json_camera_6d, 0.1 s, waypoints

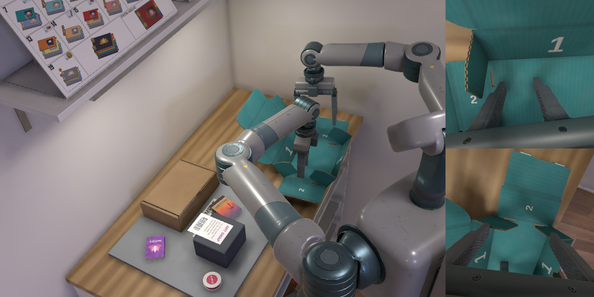R 344 -102 1693, 17 82 55, 93 6 -37, 113. L 280 69 1630, 7 74 66, 32 -65 69, 52. Base. Camera 1161, -9 -75 -66
{"right": {"position": [0.344, -0.102, 1.693], "rotation": [0.334, -0.568, 0.752, 0.928, 0.058, -0.368], "gripper": 0.113}, "left": {"position": [0.280, 0.069, 1.630], "rotation": [-0.944, -0.163, 0.287, 0.322, -0.647, 0.691], "gripper": 0.052}, "base": [0.000, 0.000, 0.000]}

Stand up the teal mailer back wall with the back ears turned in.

{"right": {"position": [0.351, -0.081, 1.711], "rotation": [0.330, -0.563, 0.758, 0.938, 0.109, -0.328], "gripper": 0.084}, "left": {"position": [0.278, 0.080, 1.640], "rotation": [-0.950, -0.162, 0.267, 0.306, -0.651, 0.695], "gripper": 0.053}, "base": [0.000, 0.000, 0.001]}
